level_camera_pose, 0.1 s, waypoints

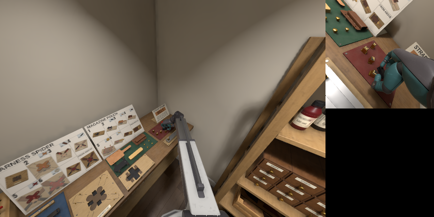R 33 785 782, -1 100 0, -89 0 45, 10, tips 18 27 104, 18 68 105, 6 36 86, -9 31 77, -18 31 69. Base. Camera 1628, 0 56 83, 100 0 0
R508696445499600500411500545010t500500500i500500500m500500500r500500500l500500500 B500500500

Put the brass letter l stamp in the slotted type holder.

R509696445499600500438500579010i500501500r500500501l501500500
